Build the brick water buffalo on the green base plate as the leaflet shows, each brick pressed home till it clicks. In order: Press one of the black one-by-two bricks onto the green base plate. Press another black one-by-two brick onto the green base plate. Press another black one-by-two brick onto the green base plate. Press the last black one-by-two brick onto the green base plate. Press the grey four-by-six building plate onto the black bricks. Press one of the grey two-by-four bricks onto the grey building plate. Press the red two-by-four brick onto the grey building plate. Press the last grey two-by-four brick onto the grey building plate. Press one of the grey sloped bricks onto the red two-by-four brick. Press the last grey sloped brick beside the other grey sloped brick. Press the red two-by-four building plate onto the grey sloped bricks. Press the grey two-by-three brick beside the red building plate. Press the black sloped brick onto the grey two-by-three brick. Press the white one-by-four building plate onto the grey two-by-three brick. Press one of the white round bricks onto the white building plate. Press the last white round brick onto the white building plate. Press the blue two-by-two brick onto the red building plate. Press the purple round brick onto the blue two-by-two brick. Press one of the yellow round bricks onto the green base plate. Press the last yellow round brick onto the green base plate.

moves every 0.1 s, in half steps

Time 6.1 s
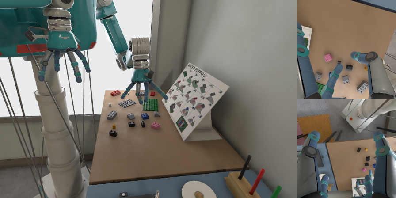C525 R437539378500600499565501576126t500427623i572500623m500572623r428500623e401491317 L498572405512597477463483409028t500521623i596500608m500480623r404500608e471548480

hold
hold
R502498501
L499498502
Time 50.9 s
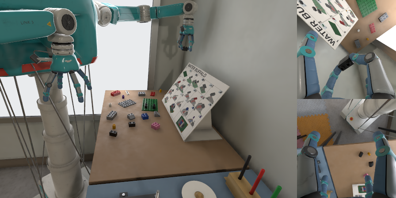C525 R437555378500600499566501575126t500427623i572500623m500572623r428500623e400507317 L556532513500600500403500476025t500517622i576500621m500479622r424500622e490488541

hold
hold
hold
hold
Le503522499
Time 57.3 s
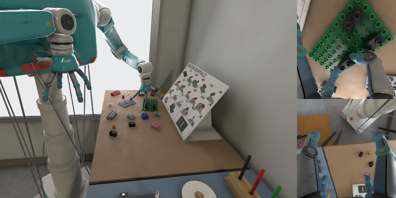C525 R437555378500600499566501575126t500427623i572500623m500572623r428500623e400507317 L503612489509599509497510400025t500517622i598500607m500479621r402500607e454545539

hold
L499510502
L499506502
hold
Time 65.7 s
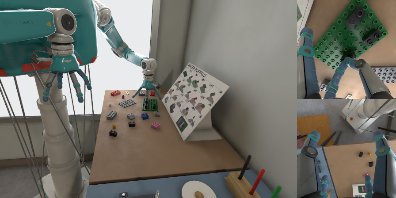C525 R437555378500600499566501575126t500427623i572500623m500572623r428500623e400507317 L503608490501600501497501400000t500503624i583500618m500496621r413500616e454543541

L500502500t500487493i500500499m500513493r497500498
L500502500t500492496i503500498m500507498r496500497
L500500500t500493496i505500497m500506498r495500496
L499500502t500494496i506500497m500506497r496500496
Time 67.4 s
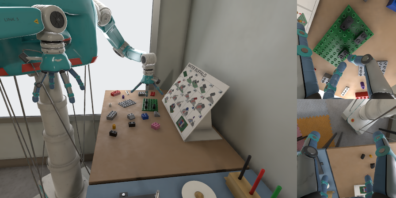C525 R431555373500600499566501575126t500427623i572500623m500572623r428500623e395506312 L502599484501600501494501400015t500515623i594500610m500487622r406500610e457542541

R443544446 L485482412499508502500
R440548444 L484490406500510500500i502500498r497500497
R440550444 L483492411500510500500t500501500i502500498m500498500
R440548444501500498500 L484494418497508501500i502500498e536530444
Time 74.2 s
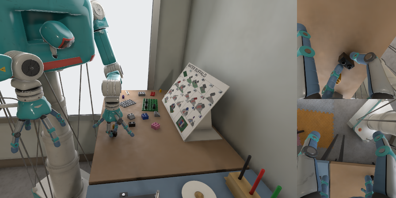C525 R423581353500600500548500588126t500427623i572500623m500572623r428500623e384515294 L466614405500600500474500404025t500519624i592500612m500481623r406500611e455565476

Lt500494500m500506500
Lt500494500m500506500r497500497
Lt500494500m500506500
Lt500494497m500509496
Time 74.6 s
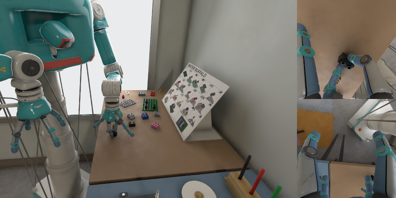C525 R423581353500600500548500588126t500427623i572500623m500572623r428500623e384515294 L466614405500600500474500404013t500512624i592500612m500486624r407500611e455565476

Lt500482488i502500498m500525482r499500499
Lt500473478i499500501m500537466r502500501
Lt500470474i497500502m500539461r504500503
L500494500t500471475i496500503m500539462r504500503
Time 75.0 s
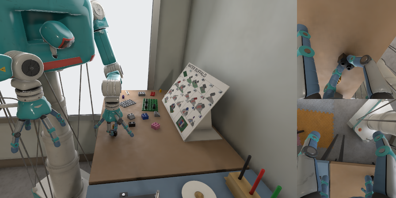C525 R423581353500600500548500588126t500427623i572500623m500572623r428500623e384515294 L466614405500600500474500404009t500510622i589500614m500488623r412500616e455565476

L501474503500506500500t500471476i496500503r503500502
L504454509500516500500t500472477i494500504
L514454528500534500500i496500503
L525464546500550500500
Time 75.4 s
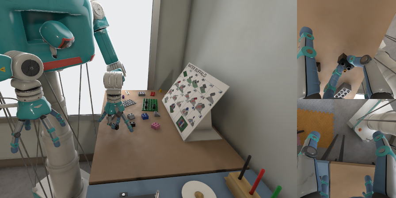C525 R423581353500600500548500588126t500427623i572500623m500572623r428500623e384515294 L469606409500600500456500410009t500510622i585500618m500488623r417500619e458564479

L530476553500558500500i498500501r498500499e550480553
L527486550500560500500i500500499e550476553
L525492546500560500500
L523494545501560498500i498500501
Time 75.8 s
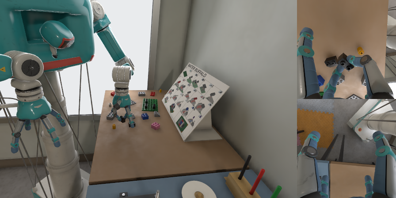C525 R423581353500600500548500588126t500427623i572500623m500572623r428500623e384515294 L475603420500600500421500438009t500510622i583500618m500488623r415500618e469559490

L522496542500560500500i494500503
L523496540500560500500
L522494539500560500500
L520494538500560500500i496500502
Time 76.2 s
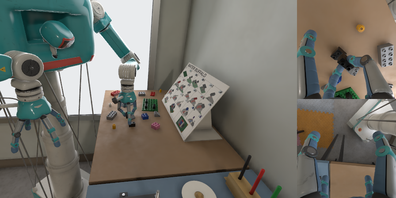C525 R423581353500600500548500588126t500427623i572500623m500572623r428500623e384515294 L480603429500600500402500480009t500510622i578500621m500488623r415500618e476553500

L521496537500560500500
L519496536500560500500e532462536
L519496536500560500500
L519496536500560500500
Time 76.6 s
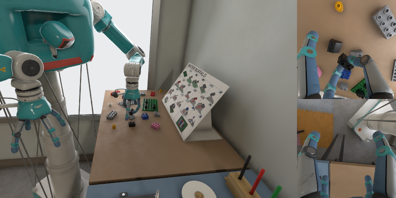C525 R423581353500600500548500588126t500427623i572500623m500572623r428500623e384515294 L485603436500600500403500525009t500510622i575500622m500488623r415500618e483545508

L518494533500560500500
L518496533500560500500
L518496533501560498500
L518496533501560498500
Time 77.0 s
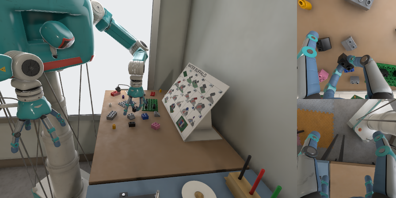C525 R423581353500600500548500588126t500427623i572500623m500572623r428500623e384515294 L489602444500600500424500565009t500510622i575500622m500488623r415500618e487538514

L518494533500560500500
L517494535500560500500
L517496535500560500500
L518498533500562500500
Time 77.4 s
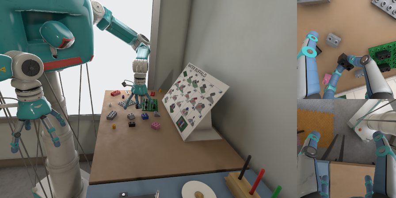C525 R423581353500600500548500588126t500427623i572500623m500572623r428500623e384515294 L493602451500600500461500592009t500510622i575500622m500488623r415500618e489530520

L520496534500562500500
L520494534500560500500
L517496535500560500500
L517496535498560499500
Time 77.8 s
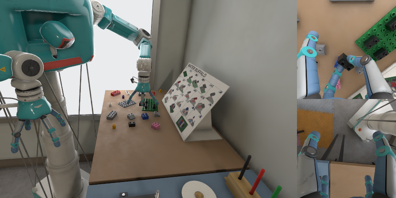C525 R423581353500600500548500588126t500427623i572500623m500572623r428500623e384515294 L497601458499600500506500600009t500510622i575500622m500488623r415500618e491523525

L519494536498560499500
L519496536501560498500
L521496537501560498500
L521496537500562500500
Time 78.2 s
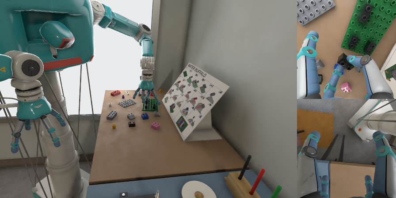C525 R423581353500600500548500588126t500427623i572500623m500572623r428500623e384515294 L501601465500600500544500590009t500510622i575500622m500488623r415500618e491516530

L521494537500562500500
L522494539500560500500
L522496542501560498500e498468515
L523496545501560498500e498466515
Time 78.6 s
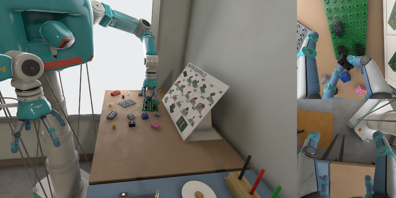C525 R423581353500600500548500588126t500427623i572500623m500572623r428500623e384515294 L507600475500600500583500556009t500510622i575500622m500488623r415500618e490509534

L525496546500560500500
L526500549500560500500
L527508550500560500500
L528516548500556500500
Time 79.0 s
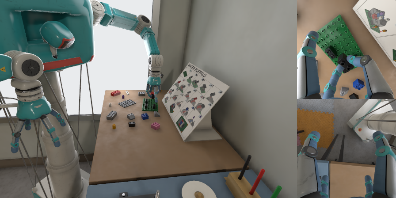C525 R423581353500600500548500588126t500427623i572500623m500572623r428500623e384515294 L512601484500600500598500520009t500510622i575500622m500488623r415500618e489504537

L518526533500542500500
L507530516498528499500
L502520505
L499506502501504498500
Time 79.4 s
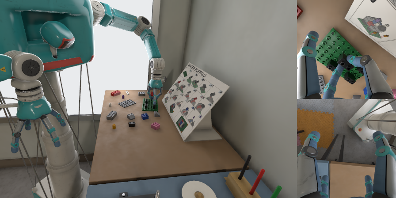C525 R423581353500600500548500588126t500427623i572500623m500572623r428500623e384515294 L515607489500600500600500498009t500510622i575500622m500488623r415500618e488506537

Lt500473478m500540461
L498496499
hold
hold
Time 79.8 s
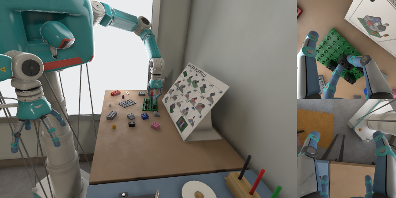C525 R423581353500600500548500588126t500427623i572500623m500572623r428500623e384515294 L515607489500600500600500498009t500510622i575500622m500488623r415500618e489506537

Li513500493r493500495
Li517500490
Li516500490r494500495
Li511500491r494500494
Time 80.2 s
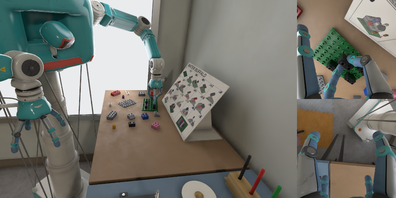C525 R423581353500600500548500588126t500427623i572500623m500572623r428500623e384515294 L515607489500600500600500498009t500510622i591500613m500488623r410500614e489506537

Li508500493r494500494
Li506500494
Li506500494r494500494
Lr494500494
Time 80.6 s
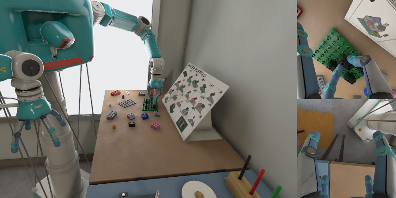C525 R423581353500600500548500588126t500427623i572500623m500572623r428500623e384515294 L515607489500600500600500498009t500510622i596500609m500488623r407500612e489506537

hold
hold
L501510503501500503500
L501522503503500504500
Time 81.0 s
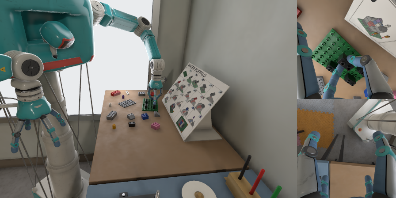C525 R423581353500600500548500588126t500427623i572500623m500572623r428500623e384515294 L515609489499600501600501498009t500510622i596500608m500488623r406500610e489506536

L500522500
L500516500
L499508502
hold
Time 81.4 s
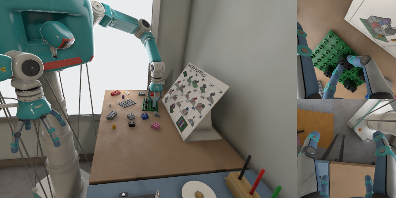C525 R423581353500600500548500588126t500427623i572500623m500572623r428500623e384515294 L515612489498600501600502498009t500510622i596500608m500488623r406500610e489509535

hold
L498500499
L500500500
L502502501
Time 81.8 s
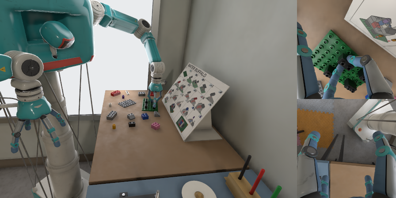C525 R423581353500600500548500588126t500427623i572500623m500572623r428500623e384515294 L515612489498600501600502498009t500510622i596500608m500488623r406500610e489510535

L500504500
L499506502
L499510502
L499510502
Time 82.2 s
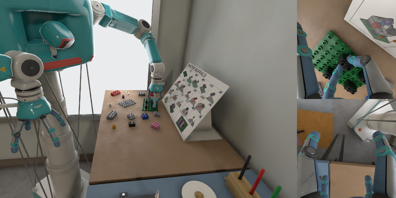C525 R423581353500600500548500588126t500427623i572500623m500572623r428500623e384515294 L515613489499600501600501498009t500510622i596500608m500488623r406500610e489510535

hold
hold
L499504502
L497500501
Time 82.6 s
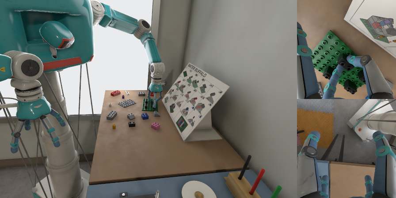C525 R423581353500600500548500588126t500427623i572500623m500572623r428500623e384515294 L515613489499600501600501498009t500510622i597500608m500488623r406500610e489510535

hold
L499500502
hold
hold
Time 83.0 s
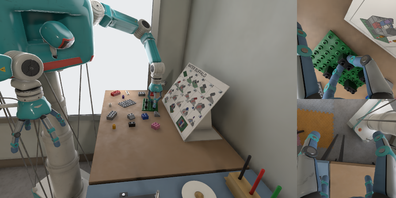C525 R423581353500600500548500588126t500427623i572500623m500572623r428500623e384515294 L515613489499600501600501498009t500510622i597500608m500488623r406500610e489510535

Lt500485491i502500498m500525484r497500497
Lt500501500i501500500m500501500r499500500
Lt500501500m500499500
Lt500502500m500498500
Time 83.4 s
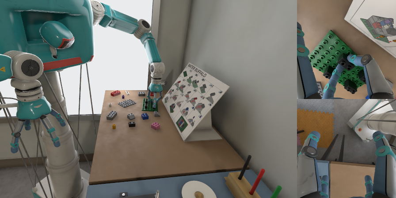C525 R423581353500600500548500588126t500427623i572500623m500572623r428500623e384515294 L515613489499600501600501498012t500512623i596500608m500486623r406500610e489510535

Lt500503500m500497500r501500501
Lt500509500m500493499r500500501
Lt500516501i500500501m500486500r499500499
Lt500518501m500485500
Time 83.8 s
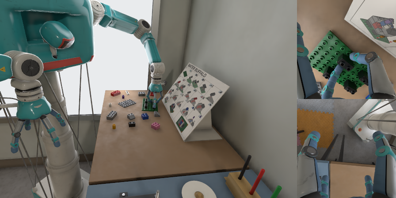C525 R423581353500600500548500588126t500427623i572500623m500572623r428500623e384515294 L515613489499600501600501498023t500518622i597500607m500482622r406500611e489510535

Lt500512501m500485501r498500498
L498498499t500502500m500488501r497500497
L498488499t500497500
L498470499m500494501
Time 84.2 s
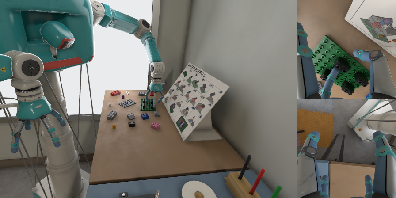C525 R423581353500600500548500588126t500427623i572500623m500572623r428500623e384515294 L515612489498600501600502498046t500527623i595500610m500468622r407500611e489510535

L485458503501506498500m500502501
L458458509501518498500m500506501
L433468506498530499500m500507500
L416480494498540499500m500505500
